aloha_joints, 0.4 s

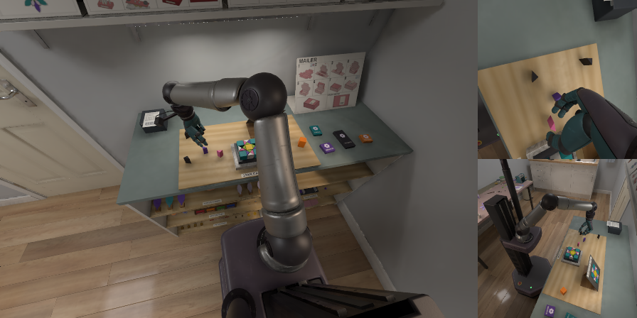R joints -7 43 35 73 -33 79 9, 511 197 942, -49 -50 -71, 66 33 -68, 34, tips 15 22 124, 24 72 126, 6 71 125, -10 40 66, -21 39 59. Torso joints 612. Base. Head -12 54. Camera 14 140 1487, 57 -12 -81, -20 -98 0
[-0.115, 0.753, 0.609, 1.270, -0.579, 1.379, 0.161, 0.36, 0.015, 0.022, 0.124, 0.024, 0.072, 0.126, 0.006, 0.071, 0.125, -0.010, 0.040, 0.066, -0.021, 0.039, 0.059, 0.612, 0.000, 0.000, 0.000, -0.204, 0.949]

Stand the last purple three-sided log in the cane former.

[-0.027, 0.849, 0.701, 1.188, -0.440, 1.458, -0.514, 0.36, 0.015, 0.023, 0.124, 0.024, 0.072, 0.125, 0.006, 0.071, 0.125, -0.010, 0.040, 0.066, -0.021, 0.040, 0.059, 0.612, 0.000, 0.000, 0.000, -0.205, 0.949]
